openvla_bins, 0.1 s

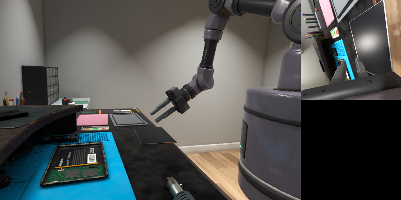R 21 69 810, -81 58 -12, 55 81 22, 28. Camera 1017, 3 -99 -14

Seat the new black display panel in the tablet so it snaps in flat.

128 128 128 128 128 128 64
